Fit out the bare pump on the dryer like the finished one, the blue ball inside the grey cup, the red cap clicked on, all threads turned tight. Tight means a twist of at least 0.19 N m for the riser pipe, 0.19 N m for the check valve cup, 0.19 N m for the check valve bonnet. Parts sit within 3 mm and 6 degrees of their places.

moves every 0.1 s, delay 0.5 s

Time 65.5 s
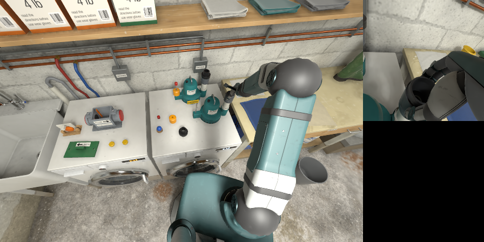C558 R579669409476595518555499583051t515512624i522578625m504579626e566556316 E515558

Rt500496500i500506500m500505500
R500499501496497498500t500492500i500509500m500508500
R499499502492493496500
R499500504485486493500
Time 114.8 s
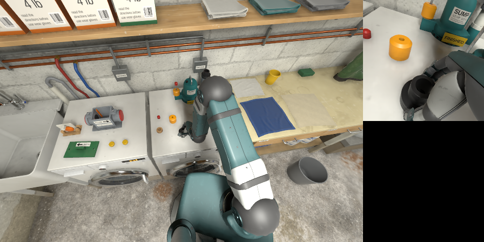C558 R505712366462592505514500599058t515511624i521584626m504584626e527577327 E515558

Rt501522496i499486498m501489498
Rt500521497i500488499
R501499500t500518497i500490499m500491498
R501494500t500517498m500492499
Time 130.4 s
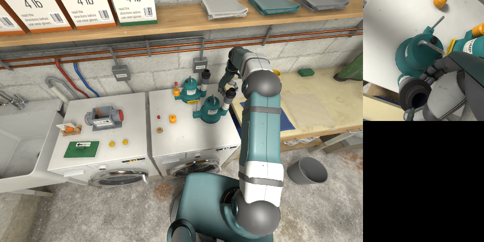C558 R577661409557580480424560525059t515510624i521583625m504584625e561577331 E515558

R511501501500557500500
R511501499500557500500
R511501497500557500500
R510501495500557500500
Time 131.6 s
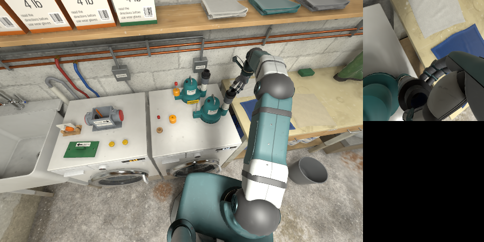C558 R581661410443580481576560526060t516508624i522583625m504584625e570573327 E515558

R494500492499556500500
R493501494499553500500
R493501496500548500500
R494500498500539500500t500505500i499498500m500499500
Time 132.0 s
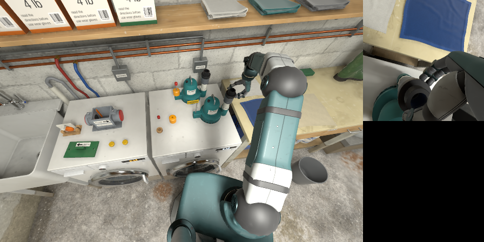C558 R582661408447580529570560462060t516508624i522583625m504583625e568564322 E515558

R495501499499529500500t501500500i500501500m500501500
R497501500499518500500t500498500i500502500m500502500
R499500500500508500500t500496500i500504500m500504500
Rt500493500i500510500m500509500
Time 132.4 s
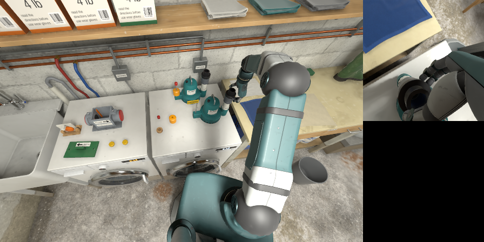C558 R581661406477580556530560426060t516508624i522583625m504583625e566561320 E515558

Rt500493500
R500500501500500500500t500497500i500505500
hold
hold
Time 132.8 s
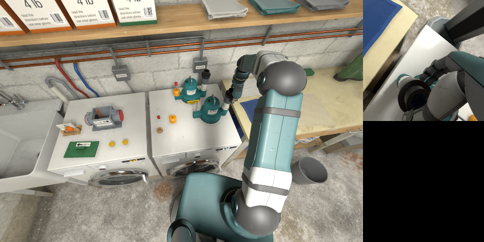C558 R580661406499580560501560420064t515506624i521584625m504585625e563560320 E515558

R501500500500492500500
R503500500500482500500
R505500501500471500500
R507500502500462500500
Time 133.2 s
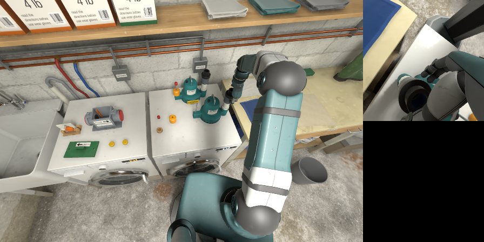C558 R580661406499580560501560420078t515500624i521593625m504593625e563560321 E515558

R507500504500453500500
R507500506500447500500
R506500508500444500500
R504500508500443500500
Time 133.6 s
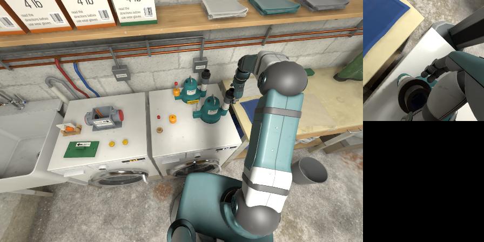C558 R580661406485580558520560423078t515500624i521593625m504593625e564561320 E515558

R502500509501443500500
R500500509501443500500
R498500509500443500500
R496500508500443500500
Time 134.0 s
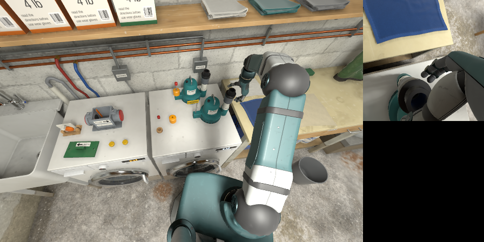C558 R582661408453580538562560449078t515500624i521593625m504593625e567563321 E515558

R495500507500443500500
R494500506500444500500
R492500505500444500500
R491500504501443500500
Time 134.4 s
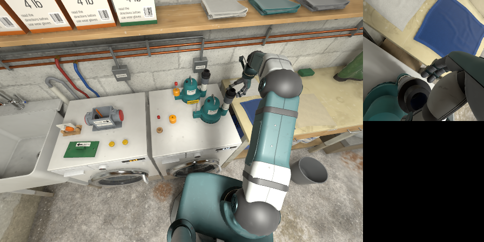C558 R581661410442580485577560519078t515500624i521593625m504593625e570573327 E515558

R491500501501443500500
R491499499500444500500
R491499497500444500500
R492500496500443500500
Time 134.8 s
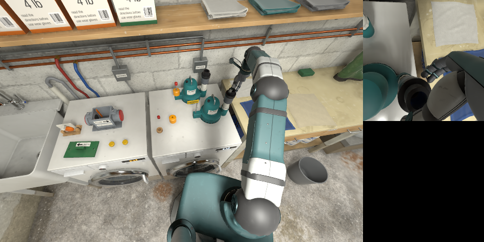C558 R580661411471580447538561570078t515500624i521593625m504593625e569583332 E515558

R493500494500443500500
R495500492500444500500
R496500491499443500500
R497500491499443500500
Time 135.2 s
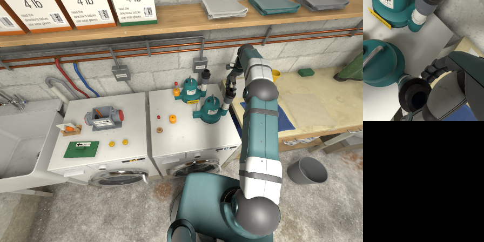C558 R578661411513580441483560578078t515500624i521593625m504593625e566586333 E515558

R499500491500443500500
R502499491500443500500
R504499491500443500500
R505500492500445500500
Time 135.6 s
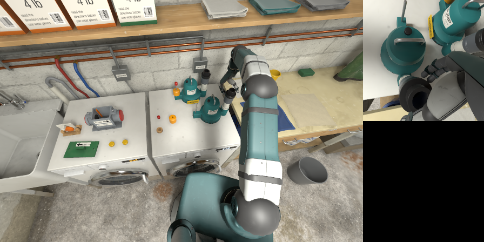C558 R577661409552580470431560540078t515500624i521593625m504593625e562580332 E515558

R505500494499449500500
R505500496499456500500
R505500497500467500500
R504500498500478500500t500506500i500494500m500494500
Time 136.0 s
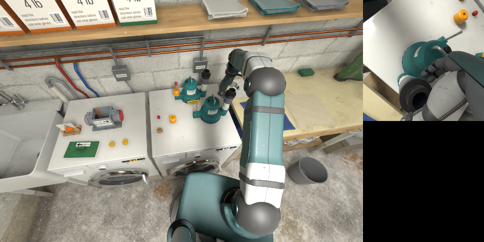C558 R577661407557580519424560476078t515500624i521593625m504593625e560570327 E515558

R501500500500495500500t500512500i500488500m500488500
R498500501500512500500t500512500i500488500m500488500
R495500503500528500500t500501500i500499500m501500500
R494500504500539500500t500506500i499498500m501500500
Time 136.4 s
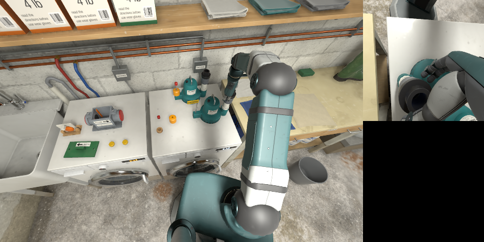C558 R579661406530580552460560431078t515500624i521593625m504593625e561562322 E515558

R494500506500548500500t500513500i499494500m500498500
R495501508500554500500t501516499i499491499m500495499
R497501509500556500500
R498501510500556500500t502516498i499489499m500493499
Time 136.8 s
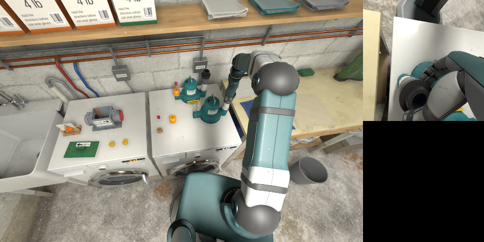C558 R578661406536580548452560436063t515507624i522584626m504585626e560563323 E515558

R500501510500557500500i499488499m500493499
R503501509501557500500
R505501509501557500500
R507501508500557500500
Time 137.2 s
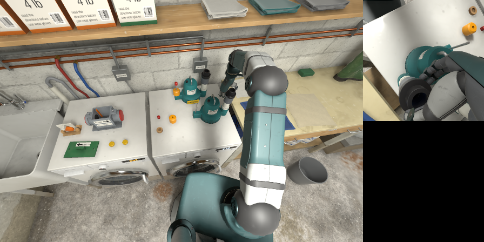C558 R577661407558580517423560477060t515510625i521584625m504585625e560568326 E515558

R509502507500557500500t501512500i500491500m500495500
R510502505500557500500t500507500i500495500m500497500
R511501502500557500500
R511501500500557500500
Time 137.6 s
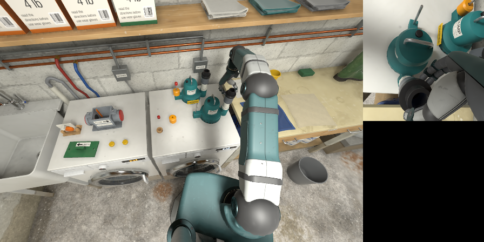C558 R577661409552580469431560541059t515510624i521583625m504584625e561578331 E515558

R511501498500557500500
R510501496500557500500
R509501494500556500500
R509501492500557500500
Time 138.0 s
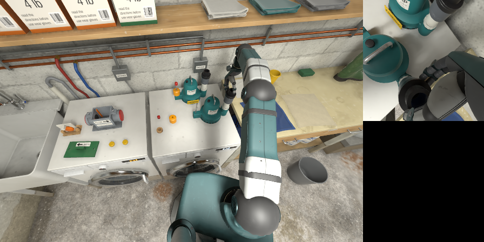C558 R578661411512580441484560578060t516509625i522583625m504584625e565586334 E515558

R507501491500557500500
R505501490500557500500
R503501489500557500500
R501501489500557500500t499507500m500498500
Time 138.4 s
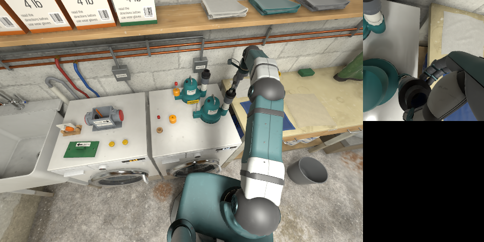C558 R580661411460580455553560560060t516509625i522584625m504584625e570580331 E515558

R499501490499556500500
R497501491499557500500t499508500i499496500
R495501492500557500500
R493501493500556500500
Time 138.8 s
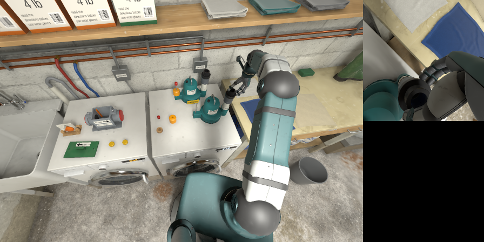C558 R582661410440580493579560510060t516509625i522583625m504584625e570572327 E515558

R492501495499551500500
R493501497499545500500t500507500i499498500m500499500
R494501498500534500500t500502500i500499500
R496501499500523500500t500499500i500501500m500501500
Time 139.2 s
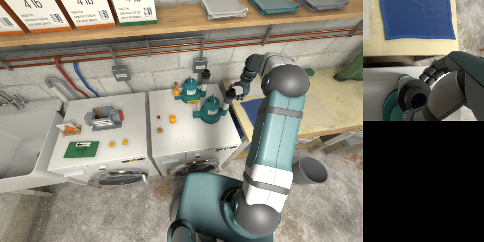C558 R582662408454580539561560448060t515508625i522582625m504583625e568564322 E515558

R498501501500512500500t500497500i500503500m500504500
R499500501t500496500i500506500m500506500
Rt501493500i500511500m500508500
R500499500500500500500t501495500i500508500
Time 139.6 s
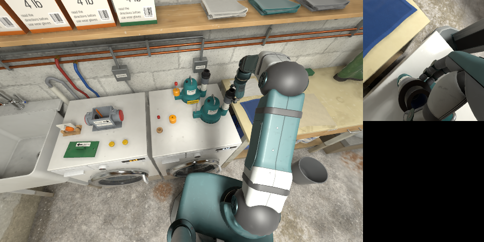C558 R580662406490580559513560421060t515508625i521583625m504584625e564560320 E515558

Rt500498500i500504500
R500500501500499500500
R502500501500492500500
R503500501500483500500
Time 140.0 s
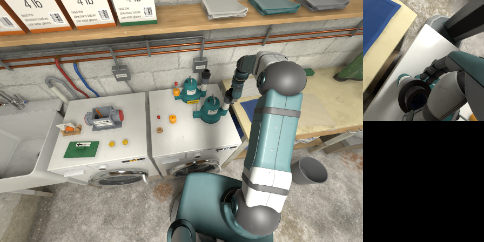C558 R580662406499580560501560420071t515503625i521589626m504589625e563560320 E515558

R505500501500472500500
R506500502500462500500
R507500504500453500500
R507500506500446500500
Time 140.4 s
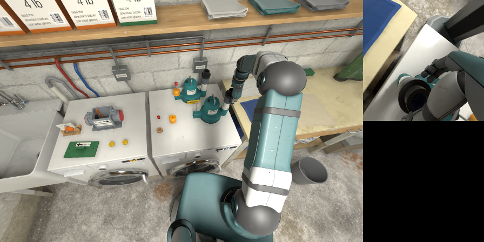C558 R580662406498580560502560420077t515500625i522593626m504592625e563560321 E515558

R506500507500443500500
R504500508500443500500
R502500509500443500500
R500500509500444500500
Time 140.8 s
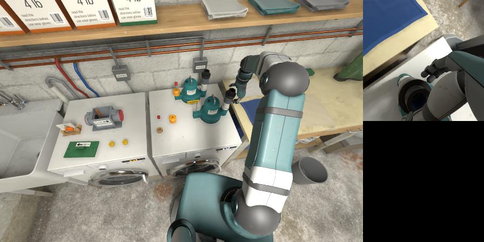C558 R581662407472580553537560429077t515501625i522593626m504592625e565561321 E515558

R498500509501443500500
R497500508501443500500
R495500507500443500500
R493500507500443500500
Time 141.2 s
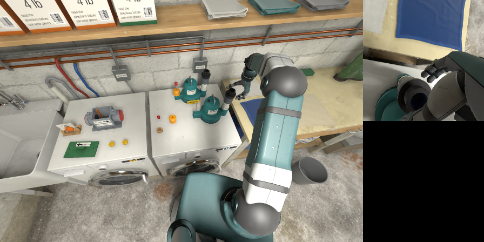C558 R582662408442580516577560478077t515501625i522593626m504592625e569566323 E515558

R492500505500443500500
R491500503500444500500
R491500501500444500500
R491500499500443500500
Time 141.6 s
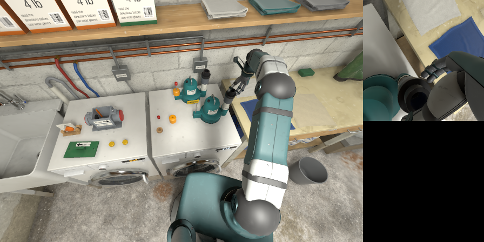C558 R581662410452580463563560549077t515501625i522593626m504592625e570578330 E515558

R491500497500443500500
R492500496500443500500
R493500494500443500500
R495499493500444500500
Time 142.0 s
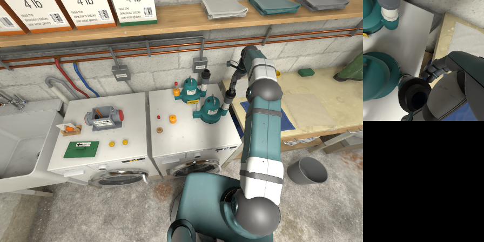C558 R579662411488580441515560578077t515501625i522593626m504592625e568585333 E515558

R496499491500443500500
R497499491500443500500
R500500491500444500500
R502500491500444500500
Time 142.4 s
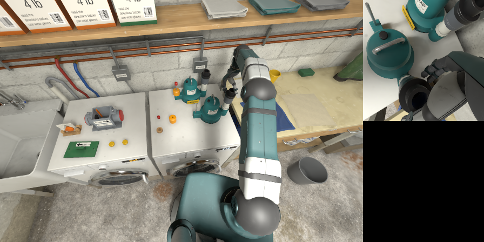C558 R577662410536580452452560564077t515501625i522593626m504592625e564584333 E515558

R503500491499443500500
R504500492499444500500
R505500494500449500500
R506500496500455500500
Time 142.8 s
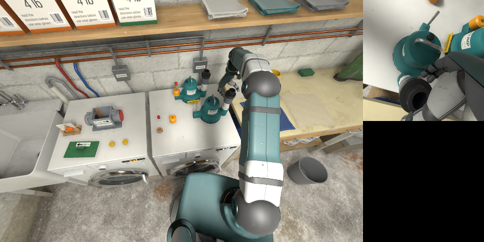C558 R577662408560580500420560501077t515501625i522593626m504592625e560572329 E515558

R505499497500466500500
R504500498500478500500t500505500i500495500m500494500
R501500500500496500500t500511500i500489500m500488500
R498500501499513500500t500511500i500489500m500488500
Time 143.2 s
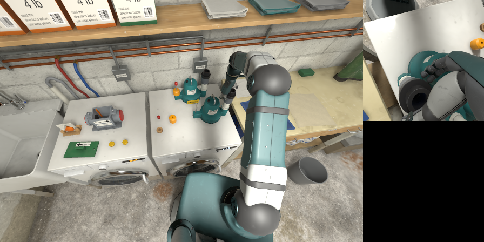C558 R578662407546580539439560448077t515501625i522593626m504592625e560566325 E515558

R495500503500528500500t500510500i500491500m500499500
R494500505500539500500t501503500i499500500m500499500
R494500506500549500500t501505500i499500500
R495501508500554500500t500508500i499496500m500494500
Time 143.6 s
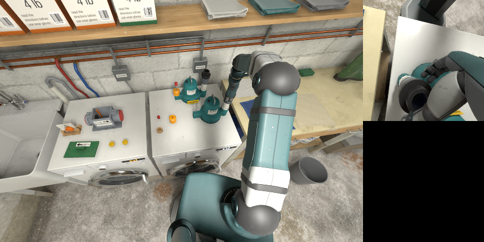C558 R579662406526580555466560428072t515503625i521590626m504589625e561562322 E515558

R497501509500557500500i499494499m500494499
R499501510501558500500t500510499i499492499m500493499
R501501510501558500500t500511499
R504500510500558500500t500513499i500492500m500493499
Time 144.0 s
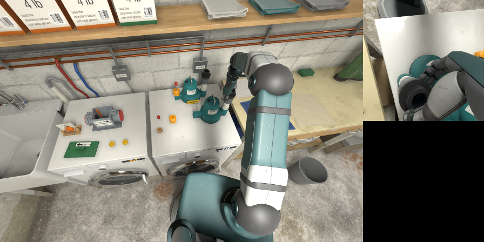C557 R578662407547580537438560450062t515508625i522585626m504586626e560564324 E515558

R506500509500559500500t500514499
R508501508501558500500i499491500
R509501506501558500500
R510501504500558500500
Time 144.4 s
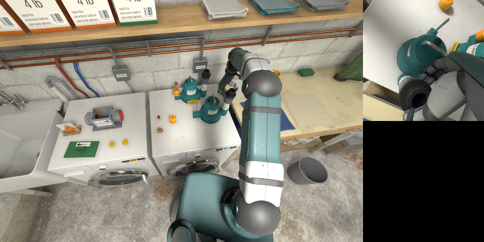C558 R577662409558580485423560520060t515509624i521584625m504585625e560576330 E515558

R511501502500558500500
R512501500500558500500
R512501497500558500500t500516499i499490499m501492499
R511501495500559500500
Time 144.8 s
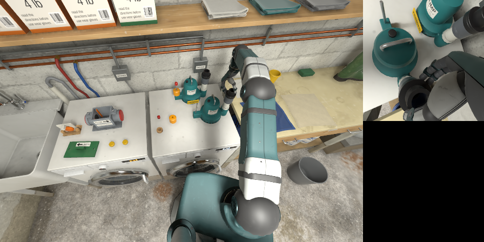C558 R577662410533580450456560567060t516509624i522584625m504584625e563583333 E515558

R510501493500558500500t499517498
R508501491500558500500
R506500490500558500500t499519498i499489499
R505500489499558500500t499520498i499488499m500492499
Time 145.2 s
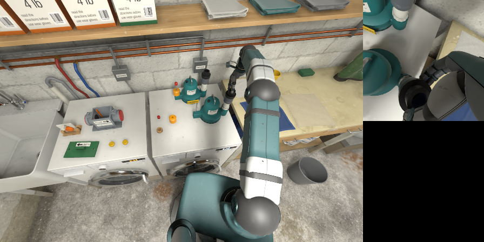C558 R579662411484580442521560577060t516509624i521584625m504584625e567586333 E515558

R502501488499559500500
R500501489500557500500
R499501490500546500500
R498501493499535500500
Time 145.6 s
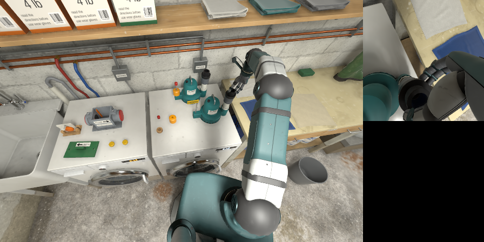C558 R581662410446580474572560536059t516509624i521583625m504584625e570577329 E515558

R497501494499530500500t499518498i499491499m500493499
R496501494499529500500t500512499i499495499m500495499
R495501494499529500500t502506500i499499500m500497500
R495501496499529500500
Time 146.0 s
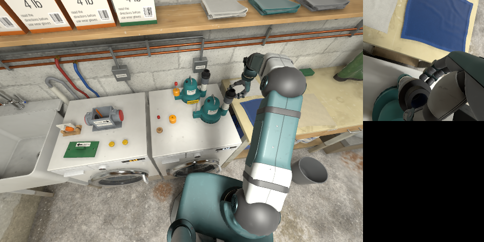C558 R582662409444580522575560472059t515509624i522582625m504583625e569567324 E515558

R495502497499529500500t505508500i499499500
R495502498500529500500t505506500i499499500m500498499
R496502498500529500500
R496502499499529500500t507505500
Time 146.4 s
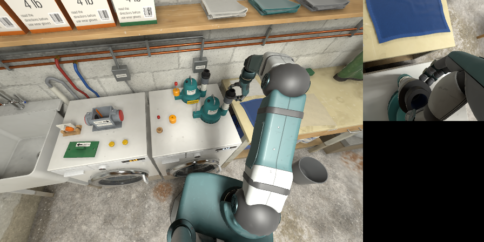C558 R581662407461580546552560440058t511509624i522581625m505583625e567562321 E515558

R496502500499525500500
R497502501499519500500
R499502501499511500500
hold
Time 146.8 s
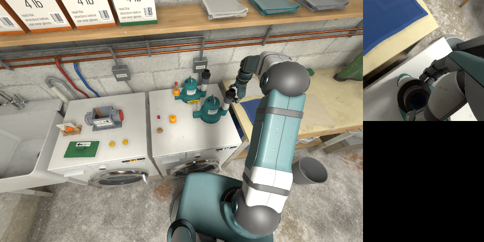C557 R581662406483579558523561424058t512509624i521583625m505583625e565560320 E515558

hold
R501502501500500500500t504504500
Rt501501500i500499500m500499500
Rt500499500i500501500m500501500
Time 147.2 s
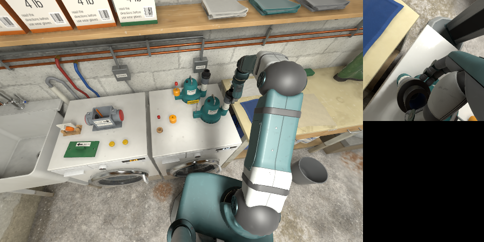C557 R580662406499580560502560420058t513509624i521583625m505582625e564560321 E515558

Rt500497500i500504500m500504500
Rt501495500i500506500m500506500
Rt502491500i500510500m500509500
R500500501t503492500i500507500
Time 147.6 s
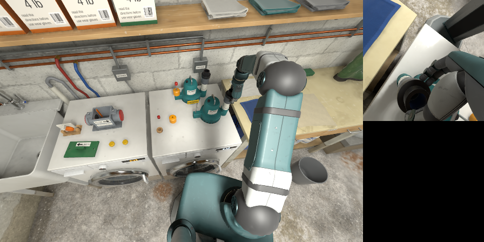C557 R580662406500580561501561420058t513509624i521582625m505582624e563560321 E515558

Rt502497501m500505501
hold
hold
Rt500501500
Rt500501500
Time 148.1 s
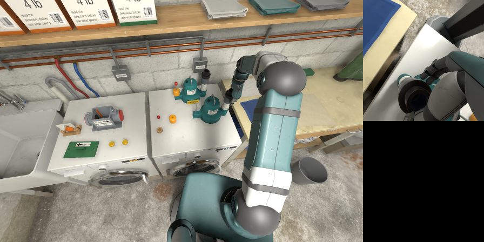C558 R580662406500580560501560420074t514501624i521591625m504590625e563561321 E515558

hold
hold
R501500500500494500500
R502500500500487500500
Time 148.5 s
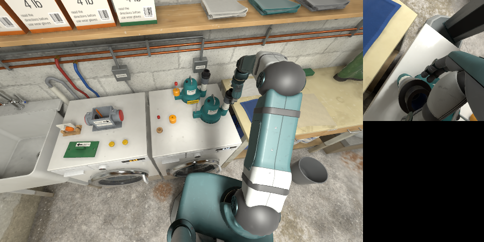C558 R580662406500580560501560420077t515500625i521593625m504593625e563561321 E515558

R504500501500479500500
R505500502500472500500
R506500502500465500500
R506500503500461500500
R505500503500463500500
R504500504500468500500
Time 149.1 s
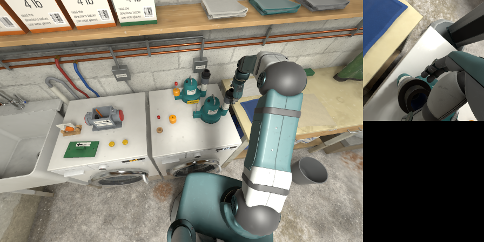C558 R580662406492580560511560421077t515500625i521593625m504593625e564561321 E515558

R502500503500475500500
R501500502500483500500t500505500i500494500m500494500
R500500500500497500500t500511500i500488500m500488500
R499500499500511500500t500511500i500488500m500488500
